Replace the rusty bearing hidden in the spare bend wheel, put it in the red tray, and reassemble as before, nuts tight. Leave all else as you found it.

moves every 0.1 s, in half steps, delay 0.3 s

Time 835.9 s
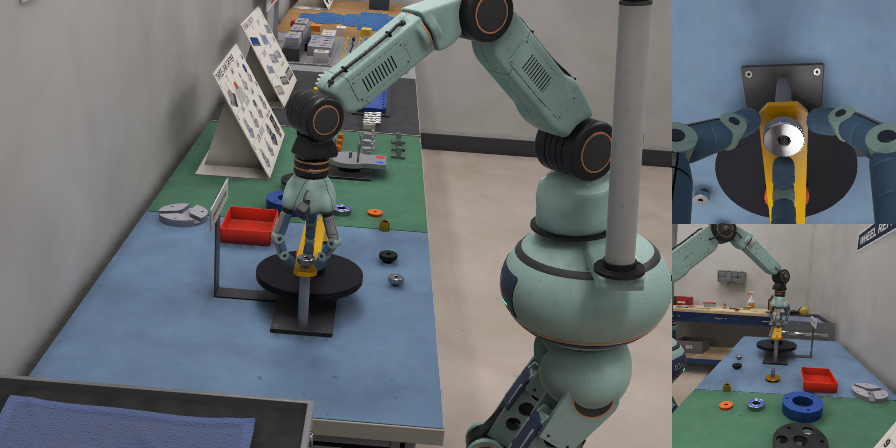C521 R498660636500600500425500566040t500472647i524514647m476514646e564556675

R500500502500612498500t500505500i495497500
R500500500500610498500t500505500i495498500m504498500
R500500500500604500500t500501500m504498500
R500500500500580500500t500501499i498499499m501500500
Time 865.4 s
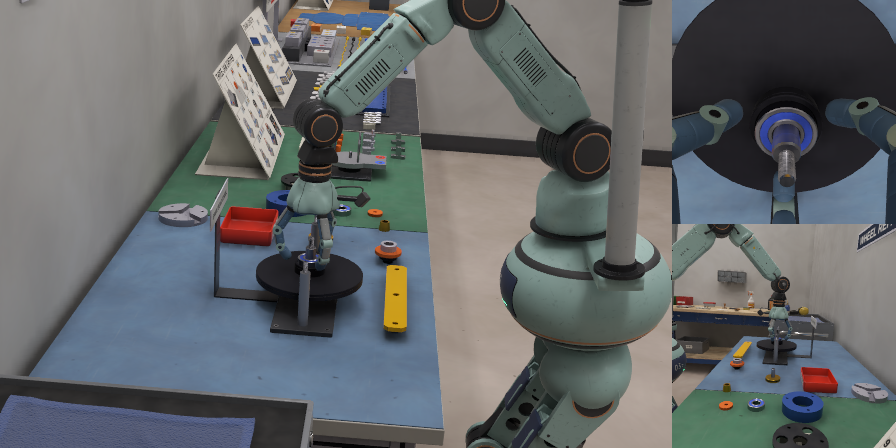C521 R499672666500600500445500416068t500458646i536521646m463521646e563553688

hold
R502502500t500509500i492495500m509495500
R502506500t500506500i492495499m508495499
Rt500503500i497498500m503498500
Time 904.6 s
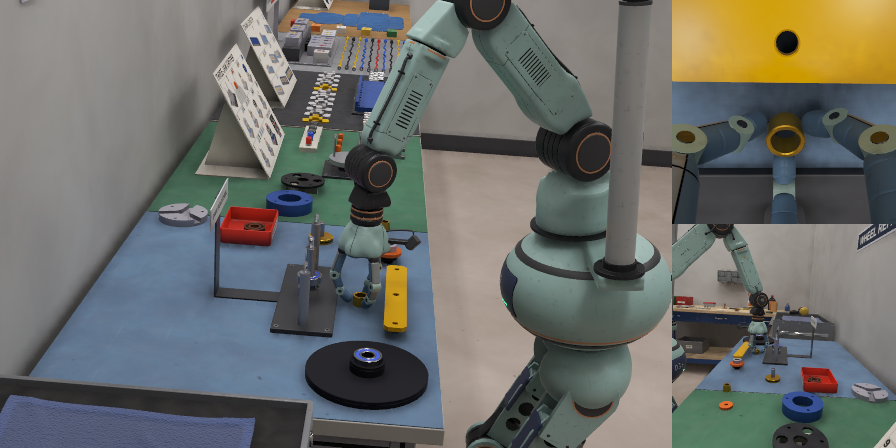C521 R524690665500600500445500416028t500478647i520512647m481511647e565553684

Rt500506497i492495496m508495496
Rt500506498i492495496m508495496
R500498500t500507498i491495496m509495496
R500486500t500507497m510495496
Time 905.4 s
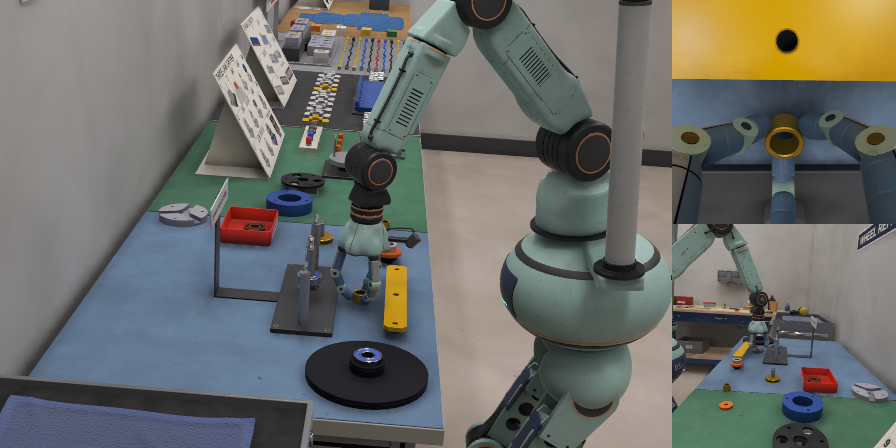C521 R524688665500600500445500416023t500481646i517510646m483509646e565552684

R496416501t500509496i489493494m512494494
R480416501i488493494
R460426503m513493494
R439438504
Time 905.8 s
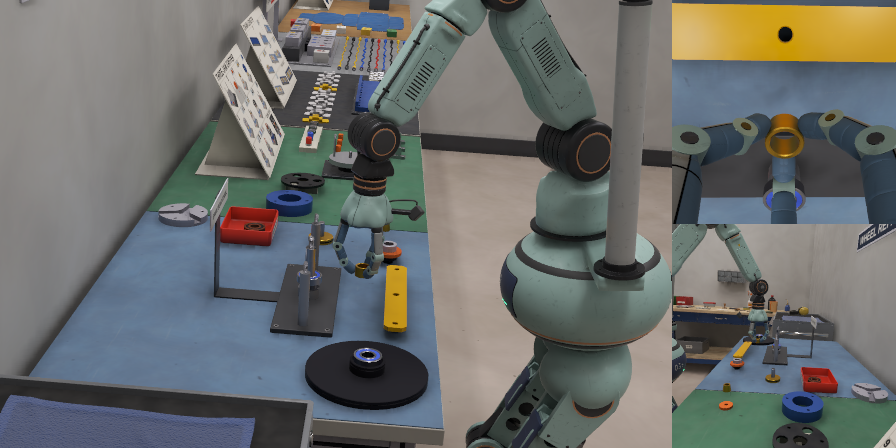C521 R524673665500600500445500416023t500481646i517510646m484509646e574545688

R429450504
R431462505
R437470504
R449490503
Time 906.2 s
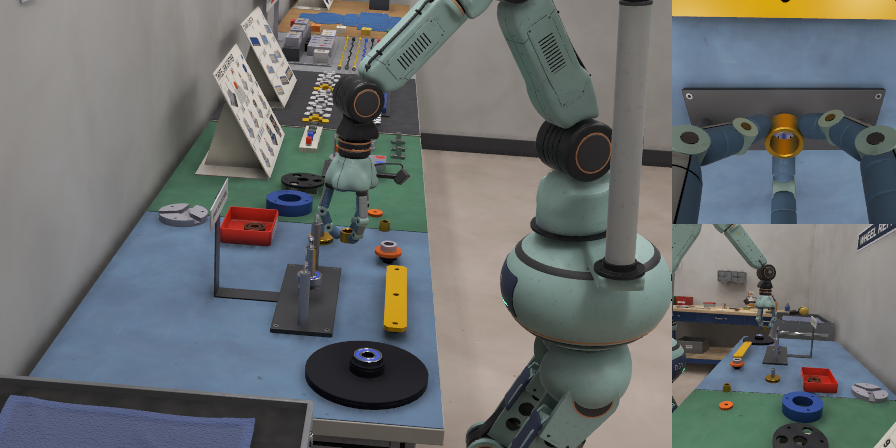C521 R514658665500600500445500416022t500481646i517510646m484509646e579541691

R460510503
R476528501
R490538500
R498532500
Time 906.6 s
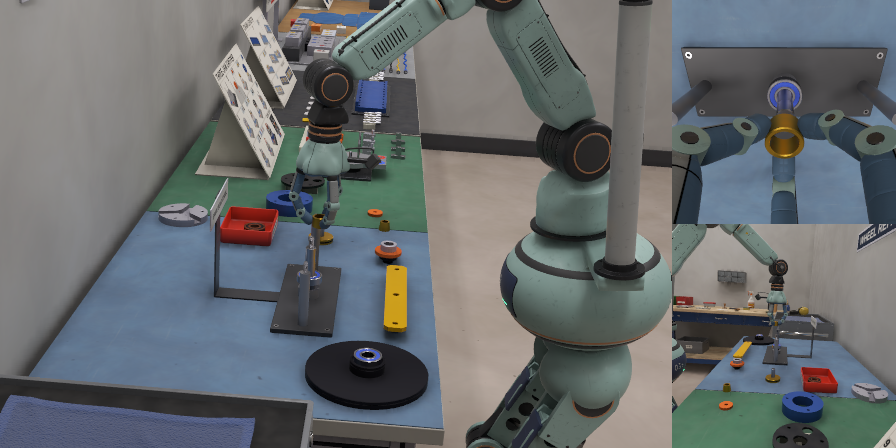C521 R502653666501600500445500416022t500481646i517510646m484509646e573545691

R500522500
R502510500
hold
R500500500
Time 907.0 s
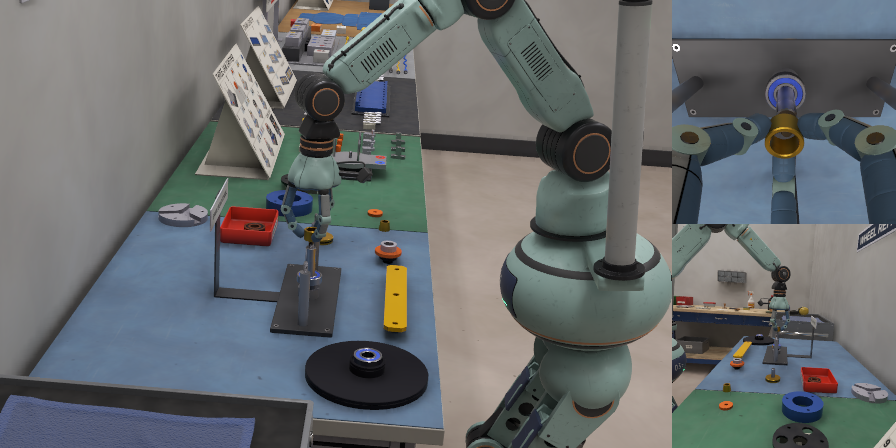C521 R499660667500600500445500416022t500481646i517510646m484509646e568548690

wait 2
R502502498
R502506498
R500508498
R500510500
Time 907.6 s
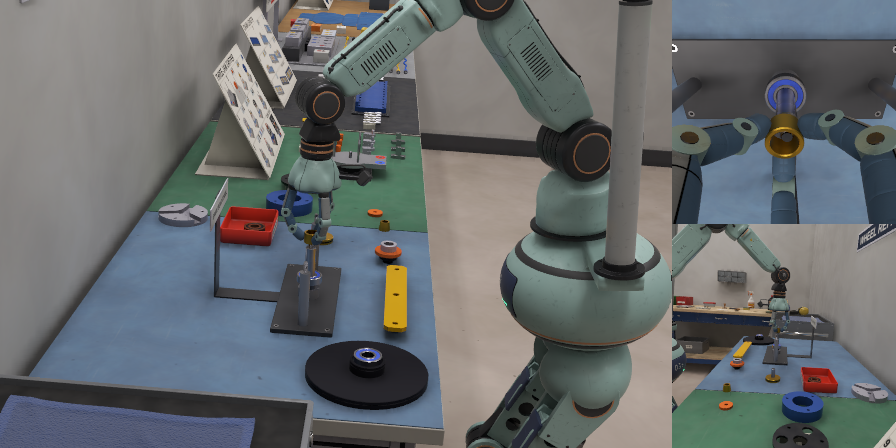C521 R499661667500600500445500416022t500481646i517510646m484509646e568549690

R500510500
R500510500
R500510500
R500510500
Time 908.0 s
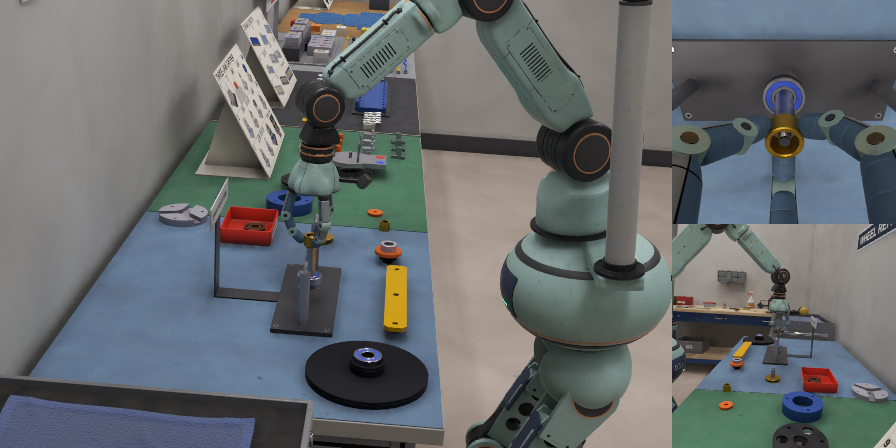C521 R500663666500600500445500416022t500481646i517510646m484509646e567549689

R500510500
R500510500
R500510500
R500510500
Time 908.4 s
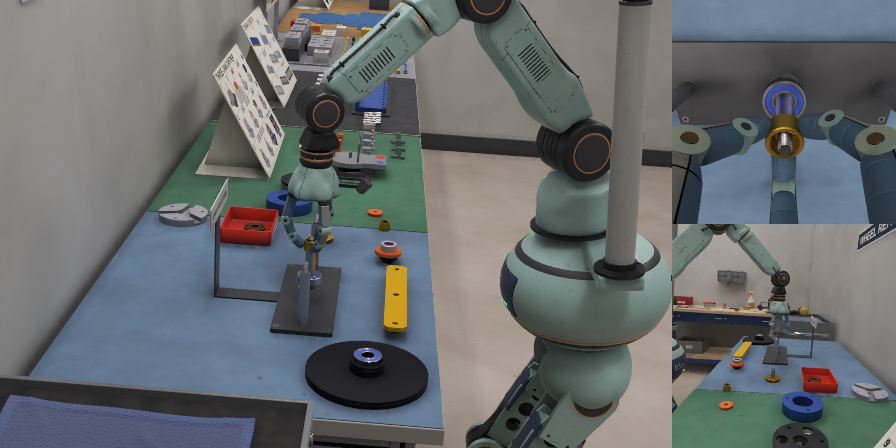C521 R500665666500600500445500416022t500481646i517510646m484509646e566550689

R500512500
R500512500
R500510500
R500510500i489492495m513493493
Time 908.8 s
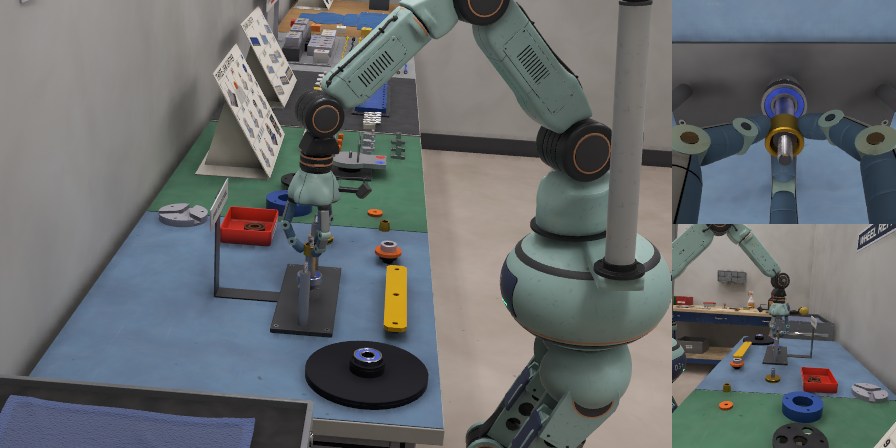C521 R500667666500600500445500416022t500481646i517510646m484509646e565551689

R500510500
R500510500
R500510500
R500510500
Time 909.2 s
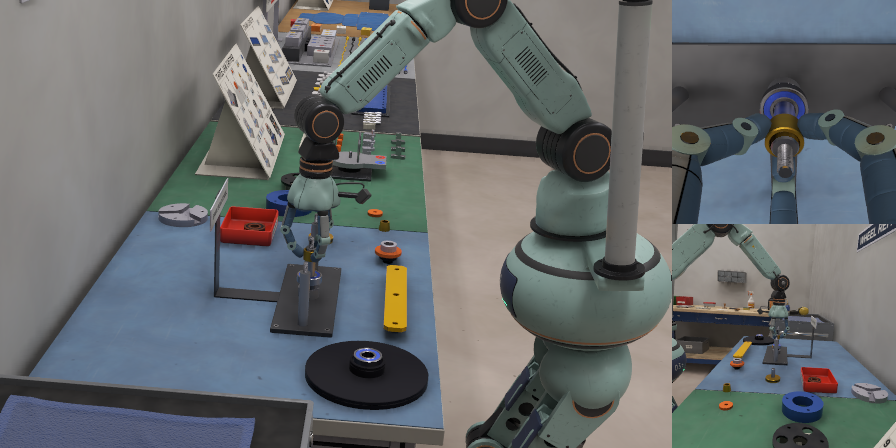C521 R500670666500600500445500416022t500481646i517510646m484509646e564552688

R500510500
R500512500
R500512500
R500510500
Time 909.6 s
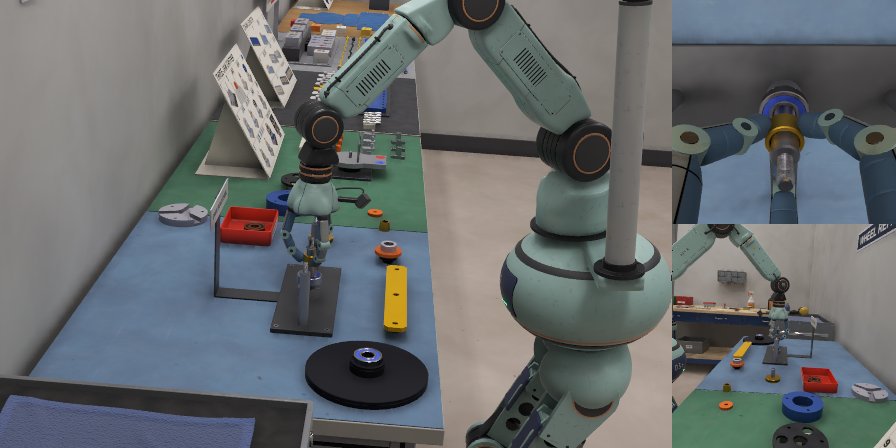C521 R500672666500600500445500416022t500481646i518509646m484509646e563553688

R500510500
R500510500
R500510500
R500510500
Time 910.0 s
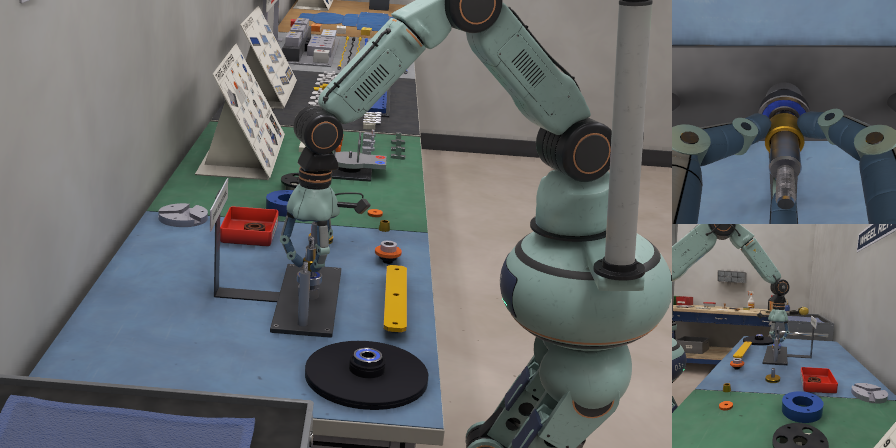C521 R499674666500600500445500416022t500481646i518509646m484509646e562554687

hold
hold
Ri488493494
hold
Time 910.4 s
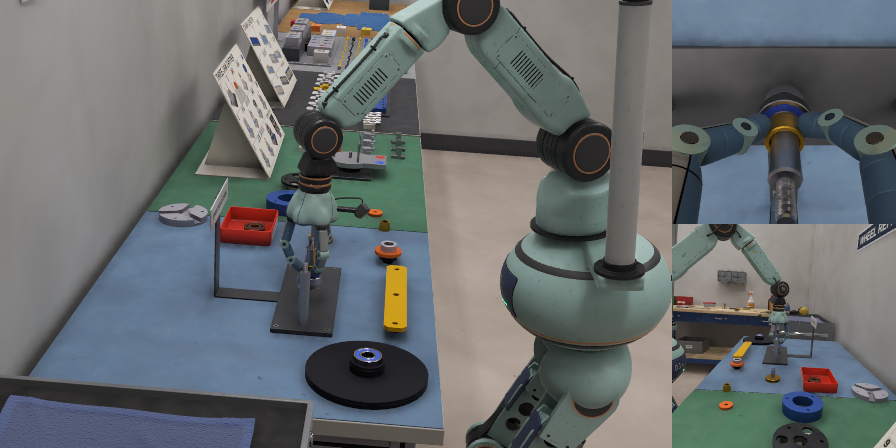C521 R499677666500600500445500416022t500481646i518509646m484509646e561555687

Rt500507497i490495495m509494495
R500498500t500502499i497498499m503498499
R500496500t500499500i501500500m499501500
Rt500497500i503501500m498502500
Rt500495500i505502500m496503500
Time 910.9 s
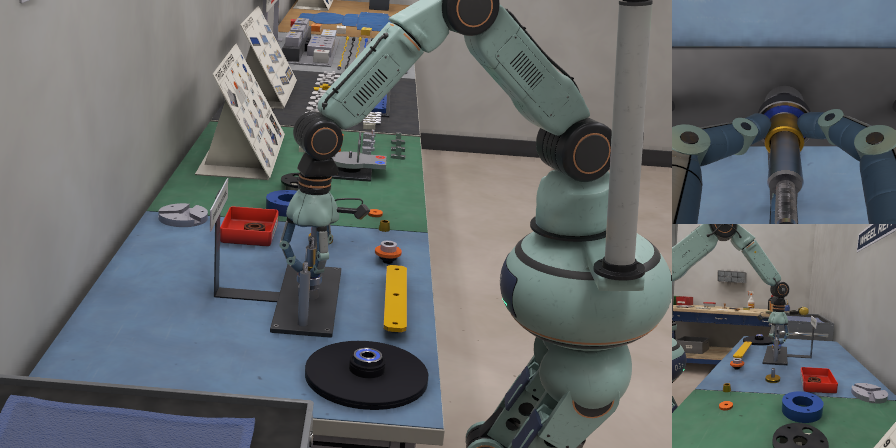C521 R500677666500600500445500416023t500480646i517510646m484509646e561555687

Rt500492500i506504500m493504500
Rt500495500
Ri502502500
R500496500
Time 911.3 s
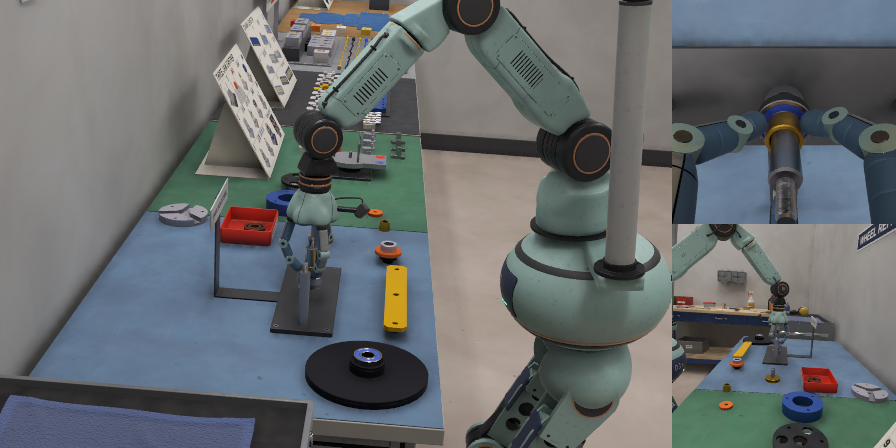C521 R499676666500600500445500416031t500476646i521511646m481511646e561555687

R500482500
R500464500
R502444500
R502434500t500491500i508505500m492504500
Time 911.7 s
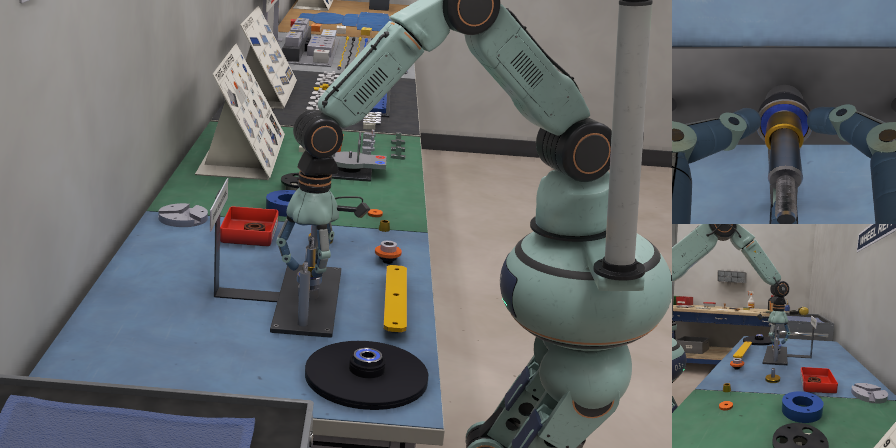C521 R500676666500600500445500416040t500472646i525514646m476514646e561555687

R500432500t500484500i513508500m487508500
R503436493
R509450475t500493500
R517466455
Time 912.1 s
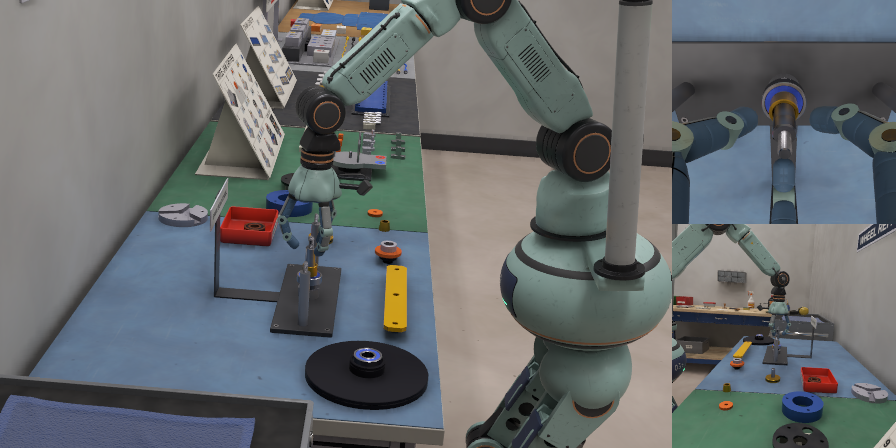C521 R500663666500600500445500416049t500467646i528516647m472516646e566550689

R525484431
R532496413
R536506404
R537510401
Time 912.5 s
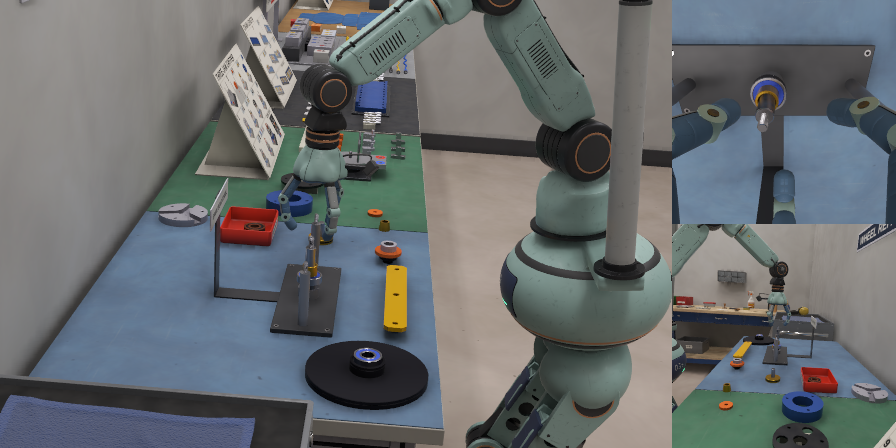C521 R502654659500600500445500416070t500457646i537522647m463522646e571546688

R539516399
R539522399
R537526399
R537530401
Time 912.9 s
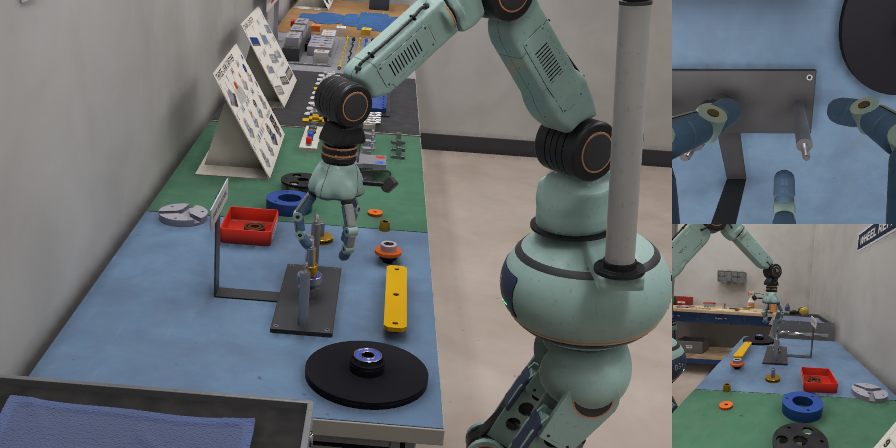C521 R510655638500600501445500416071t500457646i537522647m463522646e573547680

R536536406
R533538410
R531540419
R526540435
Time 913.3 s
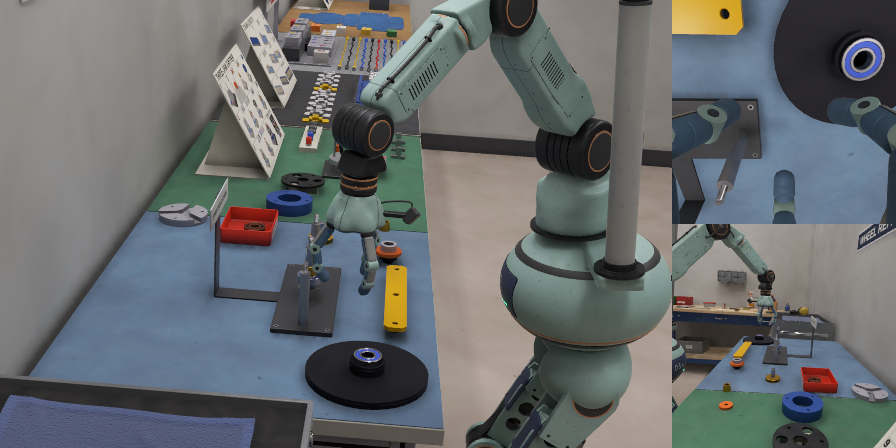C521 R518661617500600501445501416071t500457646i537522647m463522646e573552668

R520540452
R513538466
R506530482
R501522494
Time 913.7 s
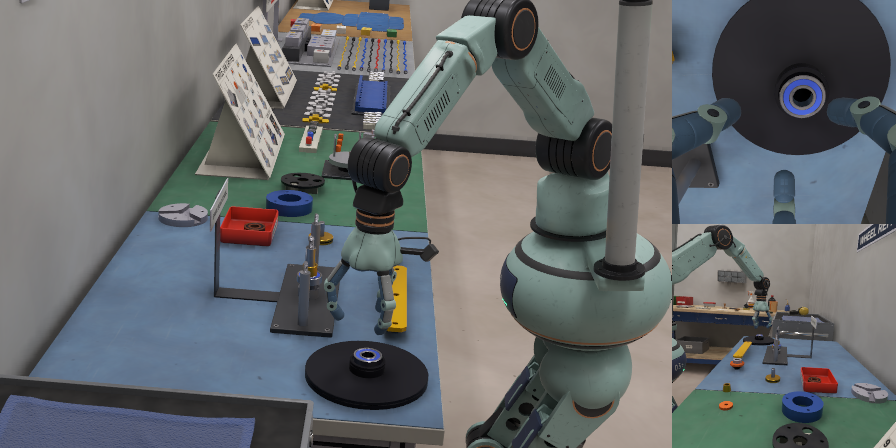C521 R524670601500600501445500416071t500457646i537522647m463522646e572560657

hold
hold
hold
hold
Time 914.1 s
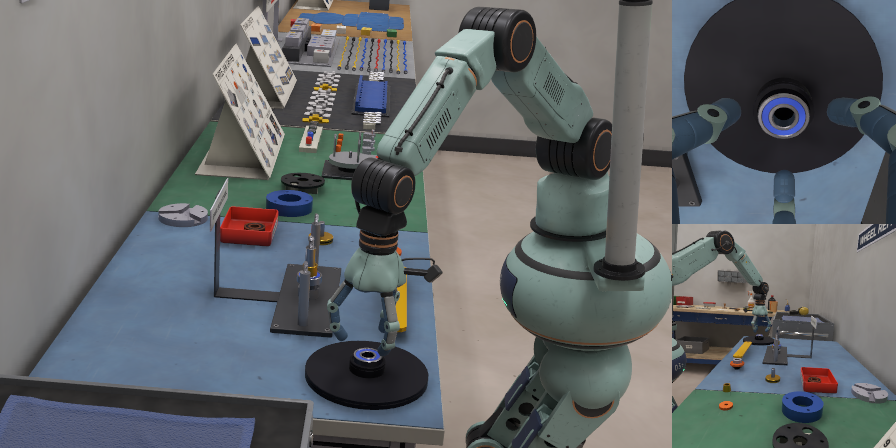C521 R525676597500600500445500416071t500457646i537522647m463522646e571564653

R500514500t500501500i498499500m502499500
R500528500t500508499i490494498m510494498
R500538500t500504499i495497499m505497499
R498542500t500499500i502501500m498501500
R498536500t500496501m495503501
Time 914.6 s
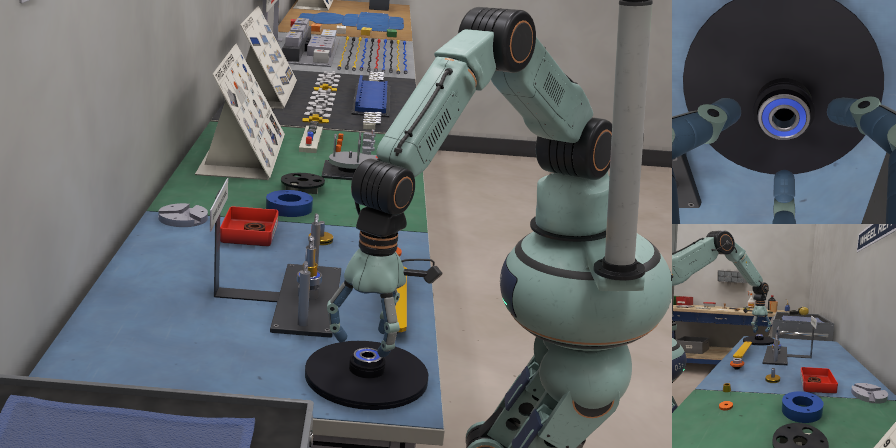C521 R525677597500600500445500416070t500457646i537522647m463522646e571565653

R500526500t500503501i497498501m502498501
R500516500t500504501i496498501m503498501
R500508500t500505500i496498500m504498500
R500504500t500505500i496498500m504498500
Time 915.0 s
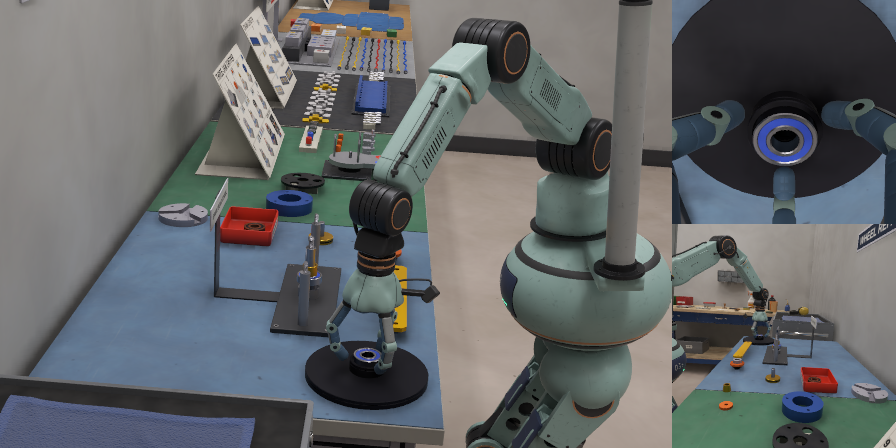C521 R525685597500600500445500416065t500459646i535520646m465520646e569569650

Rt500504499i495497499m504497499
Rt500512497i484491495m515491495
Rt500521492i473484487m527484488
Rt500526489i467481482m533481483
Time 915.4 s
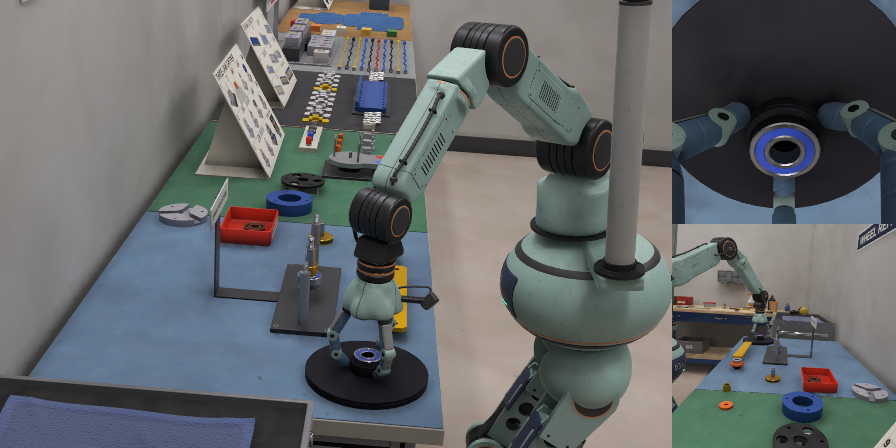C521 R525687597500600500445500416056t500465647i531518647m469518647e569570650

hold
R500496500
R500482500m532483483
R498466502
R498444509
R496426517
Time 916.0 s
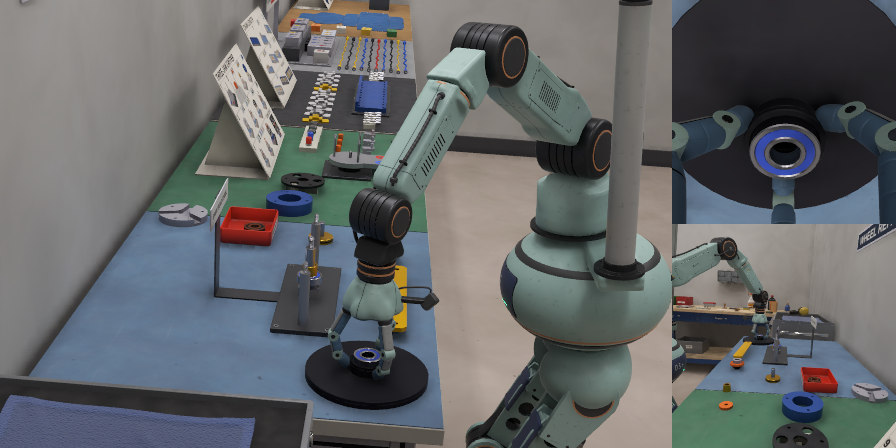C521 R525687597500600500445500416051t500467646i529517646m471516646e569570650

R488412529
R485408542
R481410551
R478412556
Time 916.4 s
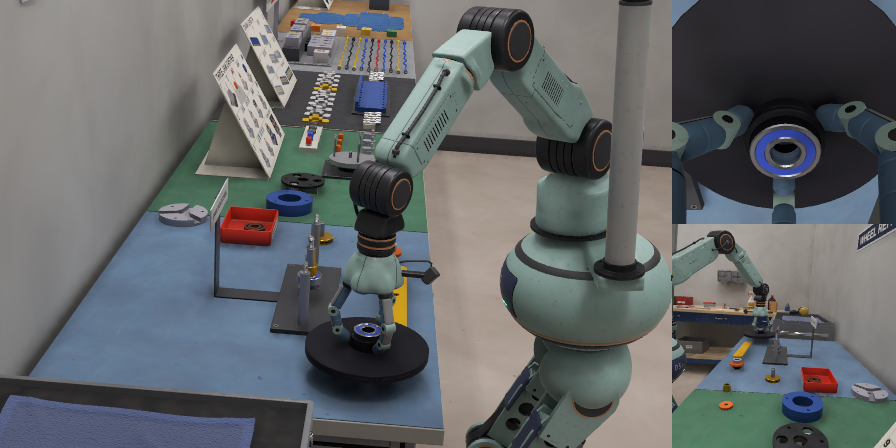C521 R524675600500600500445500416051t500468646i529517646m471517646e571564654

R476424567
R472438576
R468454585
R465470590
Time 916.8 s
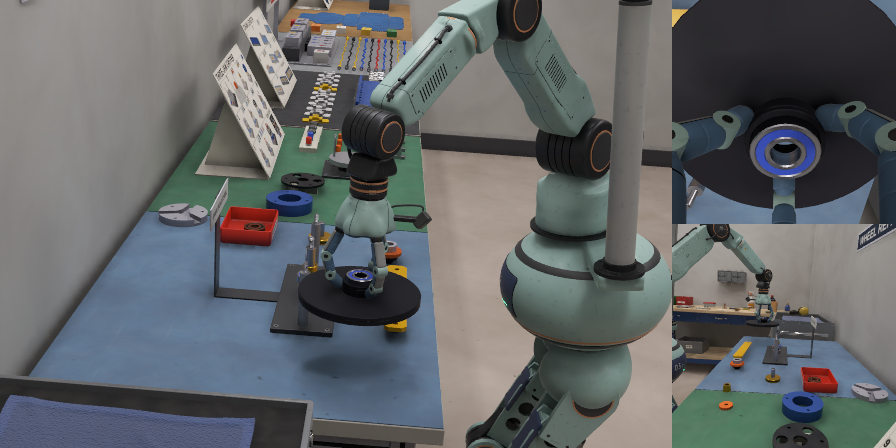C521 R520656611500600500445499416051t500468646i529517646m471517646e574554664

R464484594
R464492596
R465496598
R464496596
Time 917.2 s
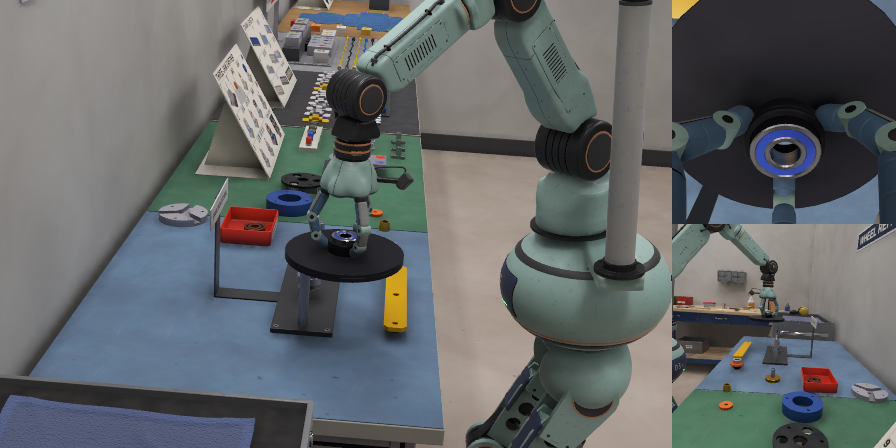C521 R513648630500600499445500416051t500468646i529517646m471517646e576547675

R465500592
R467504588
R472512574
R478524558
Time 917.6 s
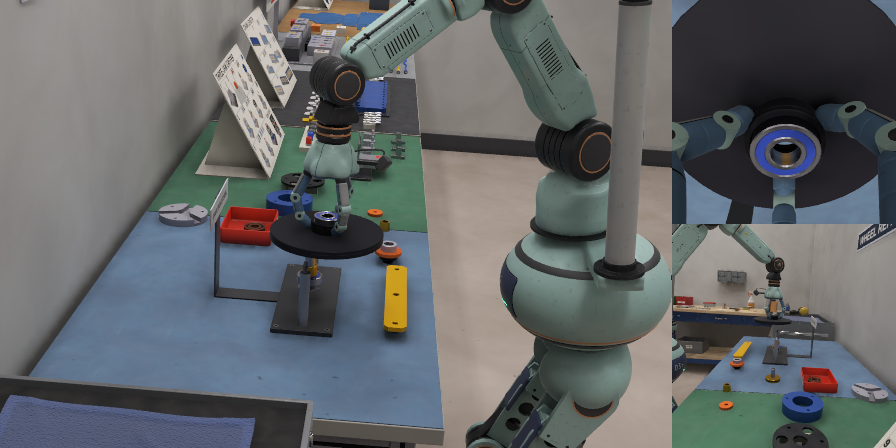C521 R505648651500600499445500416051t500468646i529517646m471517646e575545684

R487538534
R495550513t500524490i467483482m533483482
R500550502
R502542500
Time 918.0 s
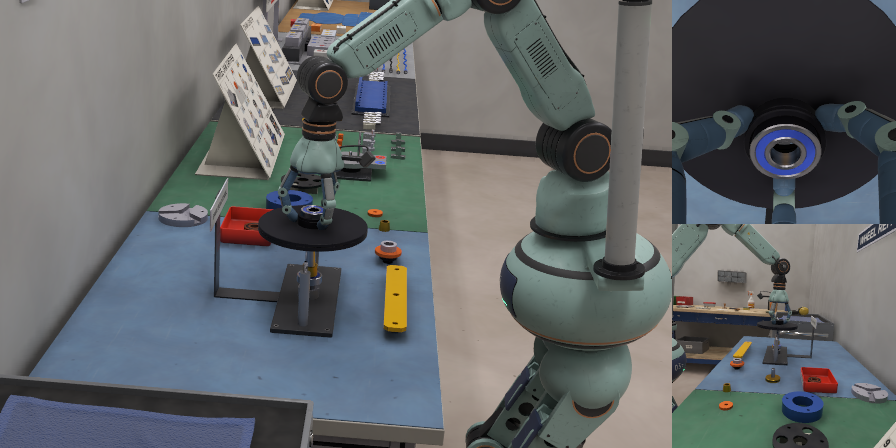C521 R500653666500600499445500416051t500468646i529517646m471517646e572546690

R502528500
R500516500
R500506500
hold
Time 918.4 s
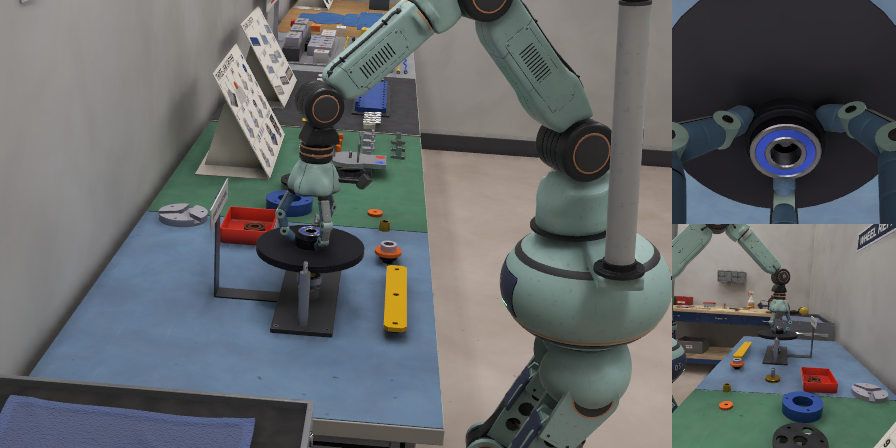C521 R499663666500600500445500416051t500468646i529517646m471517646e567549689

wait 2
R502496500
R504500499
R504502499
R502504500
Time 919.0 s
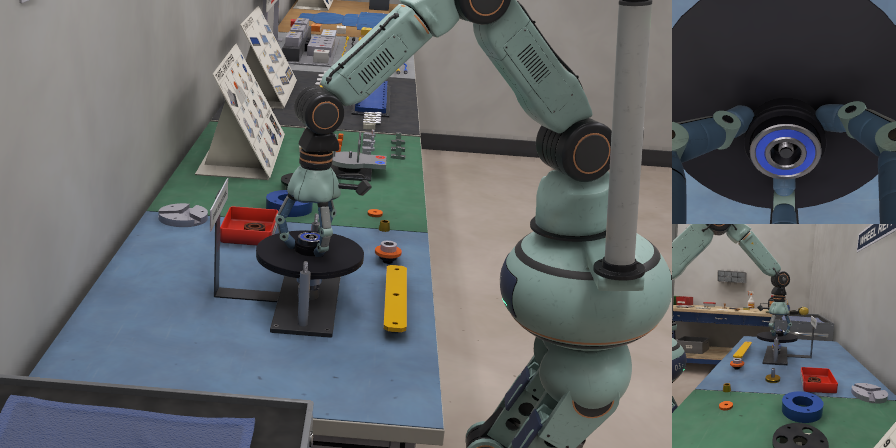C521 R499665666500600500445500416051t500468646i529517646m471517646e566550689

R500506500
R500508502
R500508502
R500506500
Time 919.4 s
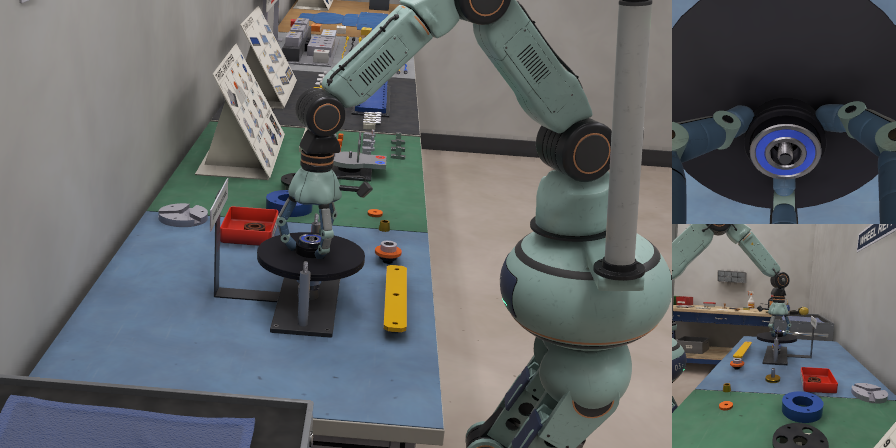C521 R500666666500600500445500416051t500468646i529517646m471517646e565551689

R502506500
R502506500
R500506500
R500506500
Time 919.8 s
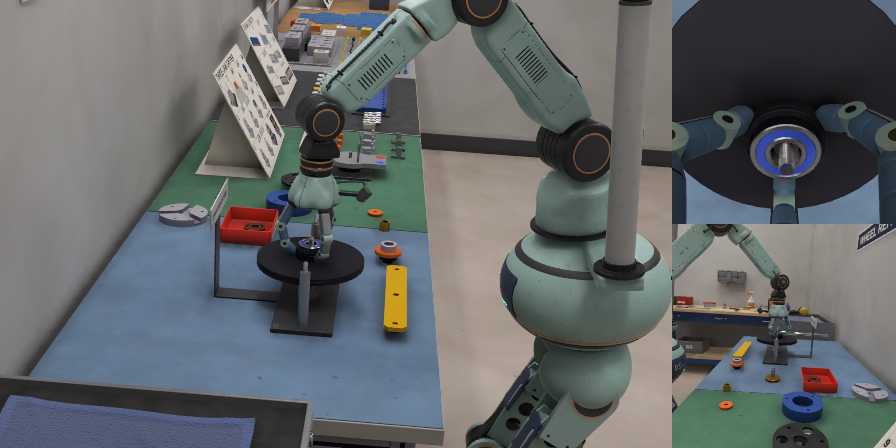C521 R500669666500600500445500416051t500468646i529517646m471517646e564552688

R500508500
R500508500
R500506500
R502506500
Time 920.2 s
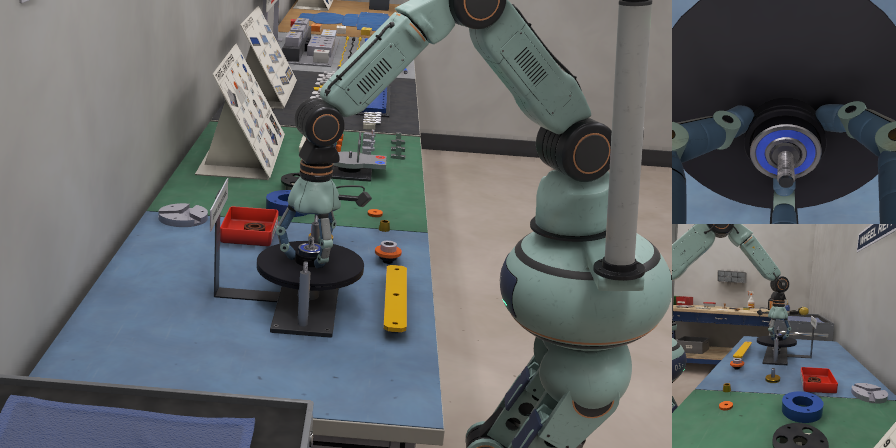C521 R500671666500600500445500416051t500468646i529517646m471517646e563553688

R502506502
R500506502
R500506500
R500508500
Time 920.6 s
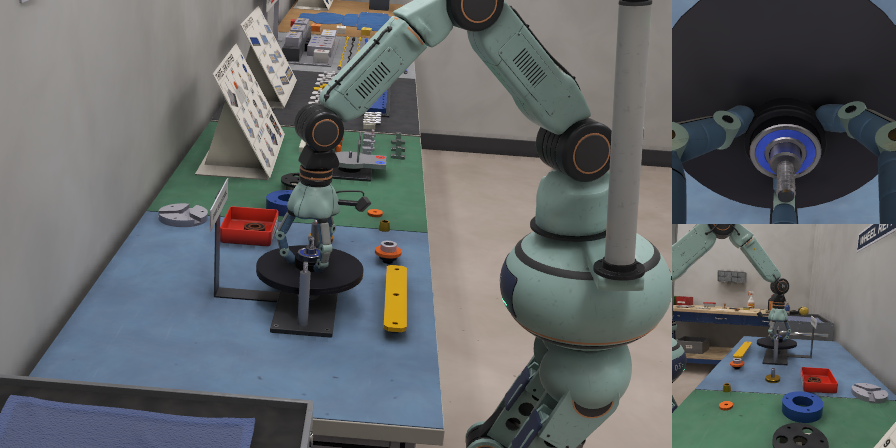C521 R500673666500600500445500416051t500468646i529517646m471517646e562554688

R500504500
R500500500
hold
hold
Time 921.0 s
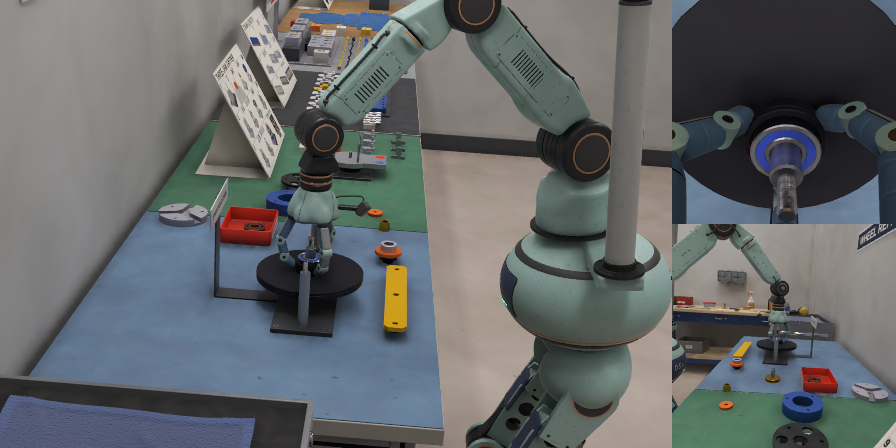C521 R500676666500600500445500416051t500468646i529517646m471517646e561555687

Rt500518493i473487488m526487488
Rt500506498i490495497m509495497
R502496500t500499500i501500500m499500500
Rt500497500i503501500m498501500
R500498500t500496500i504502500m497502500
Rt500492500i506504500m494504500
Ri505503500
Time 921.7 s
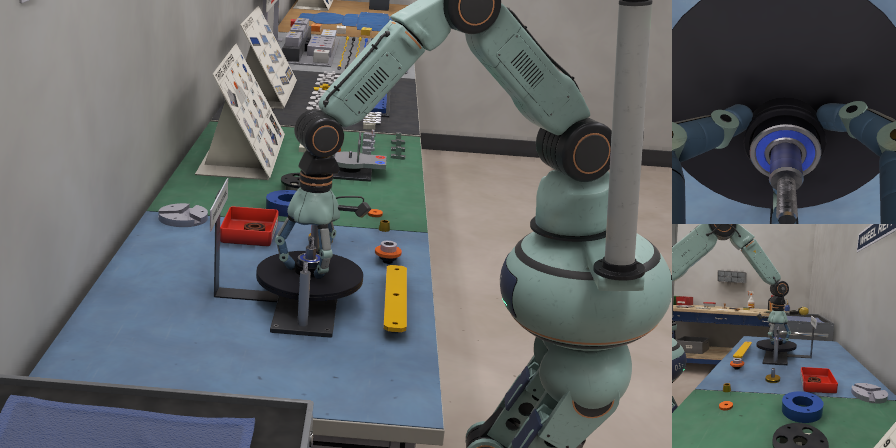C521 R500676666500600500445500416055t500466646i531518646m469518646e561555687

Ri503502500m497502500
R500490500
R500476500
R500456500
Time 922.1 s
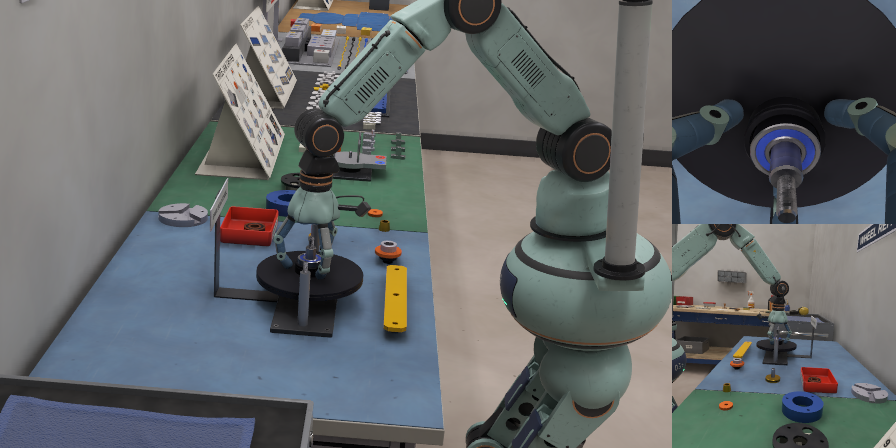C521 R500676666500600500445500416068t500458646i536521646m464521646e561555687

R502438500i501500500m499500500
R502430502
R503432503
R509446514
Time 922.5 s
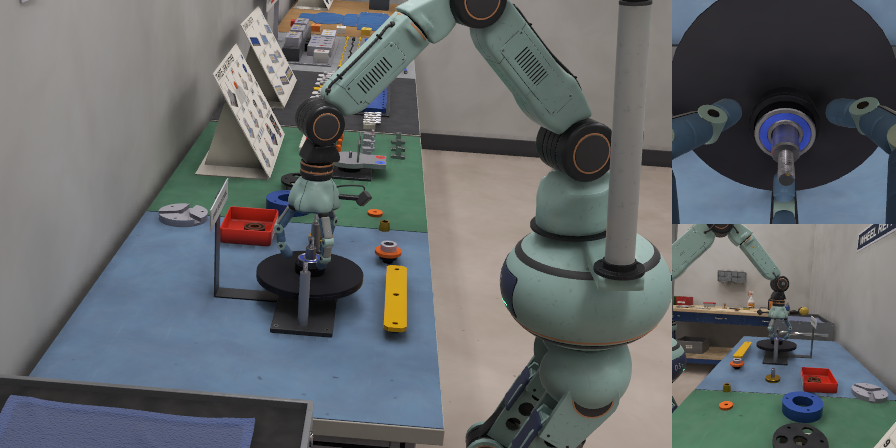C521 R500669666500600500445500416069t500457646i537521646m463521646e564552688

R521464530
R538484551
R553500570
R561512580
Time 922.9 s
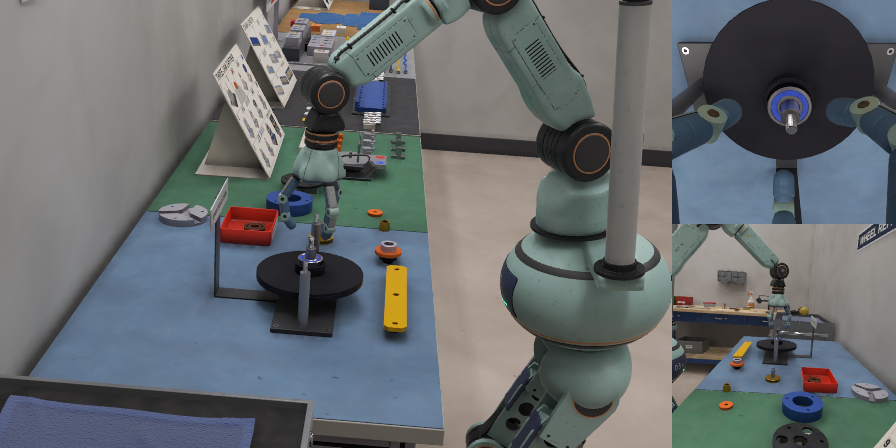C521 R502656668500600500445500416070t500457646i537521646m463521646e571546691

R567520585
R566524583
R564528584
R564534584
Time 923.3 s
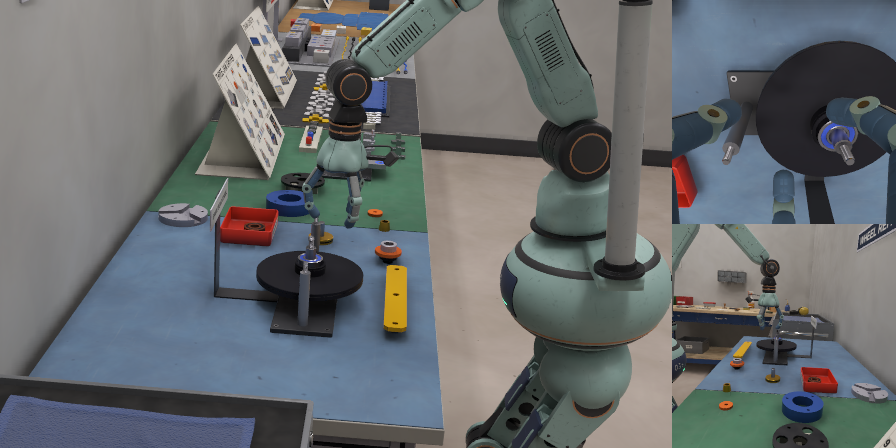C521 R513656684500600499445499416070t500457646i537521646m463521646e579540697

R564538582
R558538577
R552540568
R541540554
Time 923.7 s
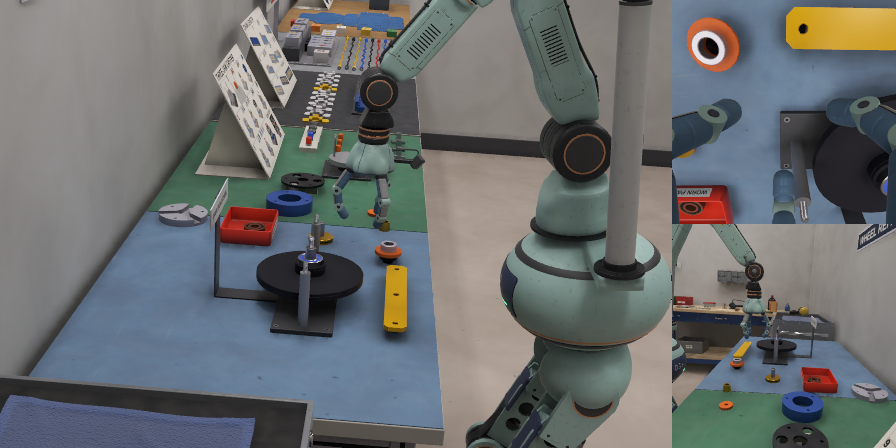C521 R528663702500600499445499416070t500457646i537521646m463521646e586536704

R529538538
R520534524
R509528512
R503518503502500500500
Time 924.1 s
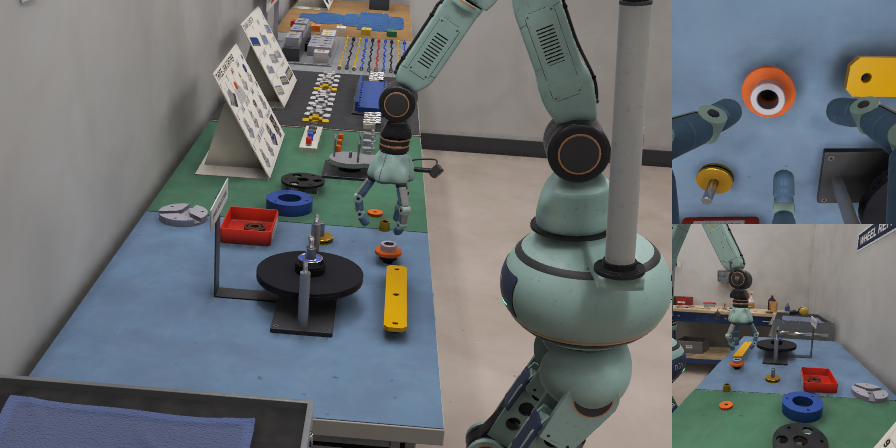C521 R538671715500600499445499416070t500457646i537521646m463521646e587536709

hold
hold
R500502500i499500500m501500500
R498514500t500502500i496498500m504498500
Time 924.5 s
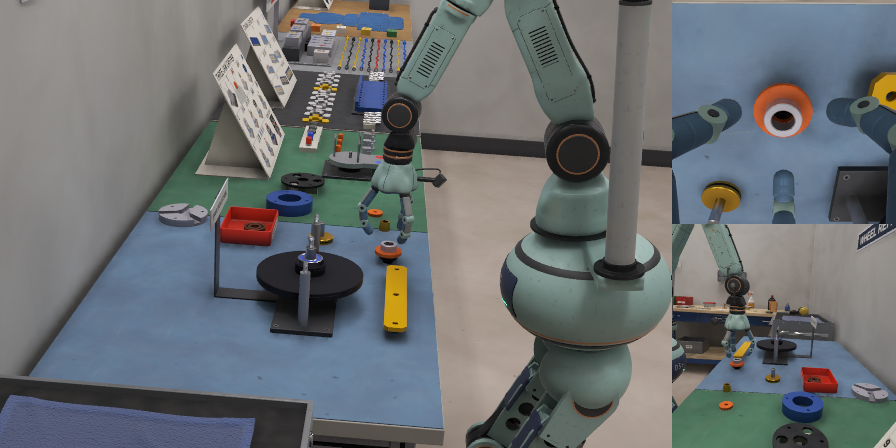C521 R540677718500600500445500416070t500457646i537521646m463521646e583538710

R498526502t500500501i499500500m501500500
R497536503
R498540502
R498534500
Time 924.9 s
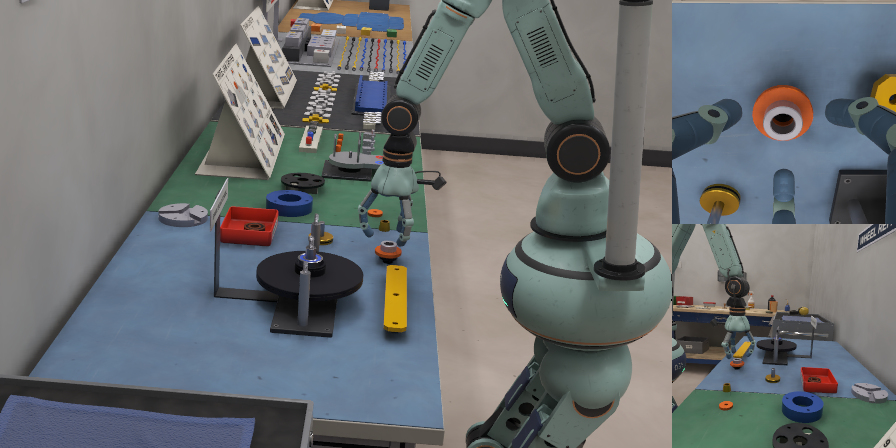C521 R540679718500600500445500416067t500458646i536520646m464520646e581539710

R500526500t500506500i496498500m504498500
R500516500t500510499
R500508500t500505499i496498500m504498500
R500504500t500505500i496497500m504498500
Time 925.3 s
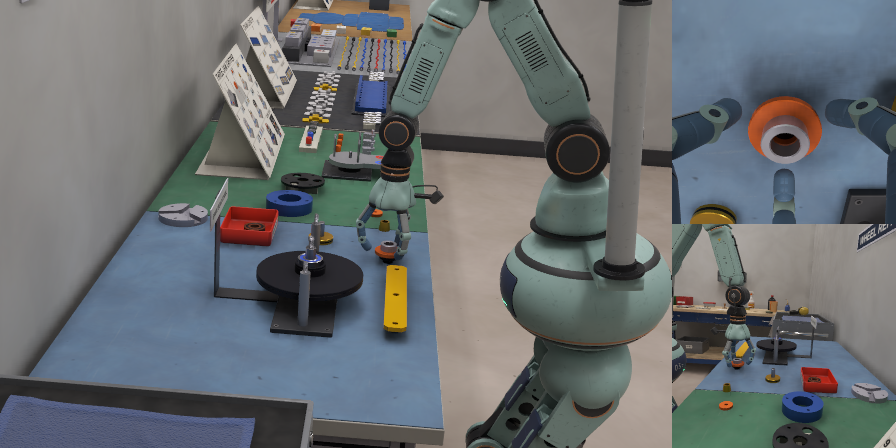C521 R540686718500600500445500416068t500458647i536521646m464521646e574543712

Ri496497500m504497500
Ri496498500
Rt500502499i497498499m503498499
Rt500506498i492495498m508496498
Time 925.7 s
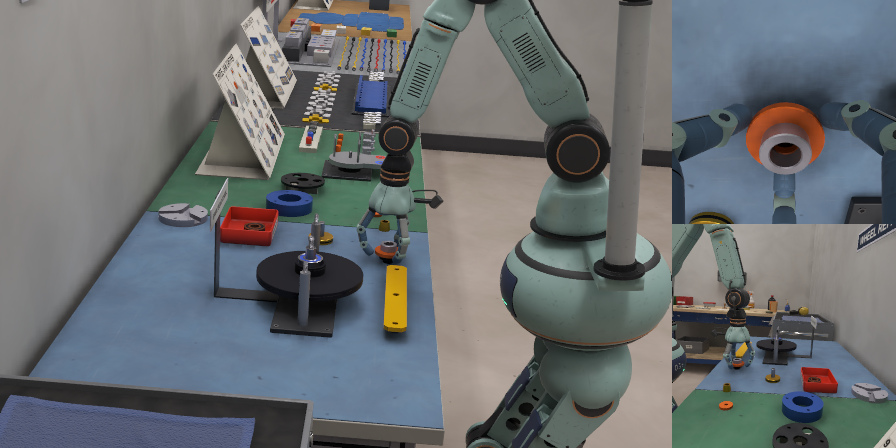C521 R540688718500600500445500416055t500466646i531518646m469518646e572544712

Rt500510497i487492496m513493496
R500498500t500510497i487492496m513493496
R500486500
R500470498
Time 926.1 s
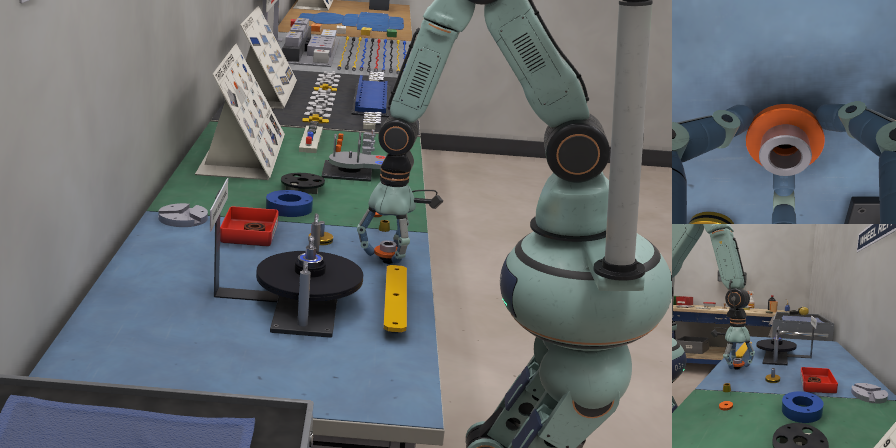C521 R540688718500600500445500416051t500467646i529517646m471517646e572544712

R493454487
R482444473
R466442457
R454446441
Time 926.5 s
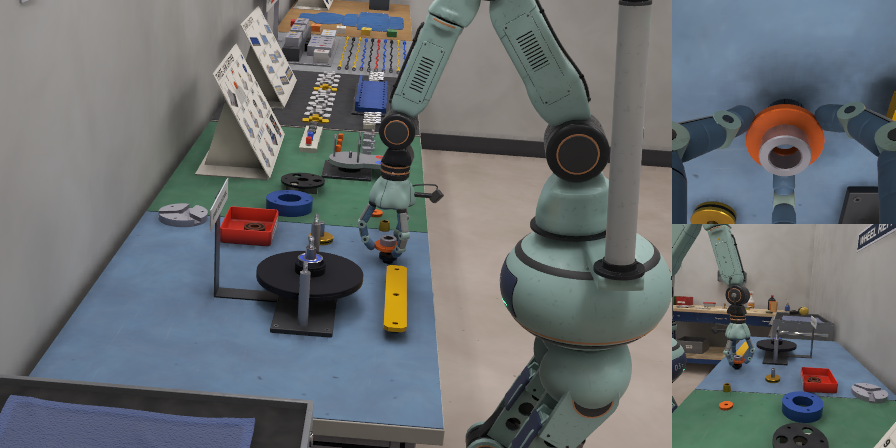C521 R539684718500600500445500416050t500468646i529517646m471517646e575543711

R448450432
R445454430
R445456428
R444456426
